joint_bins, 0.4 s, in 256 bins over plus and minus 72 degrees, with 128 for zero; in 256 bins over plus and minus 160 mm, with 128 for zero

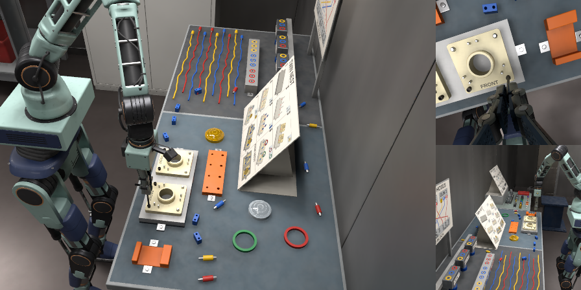R joints -17 36 -57 124 44 44 113, 362 -199 134, -1 0 -100, -4 -100 0, 4. Torso joints 452. Base. Camera 588 -889 1001, -4 71 -70, 99 9 4

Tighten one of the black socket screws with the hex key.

135 119 138 128 115 124 87 0 128 128 128 128
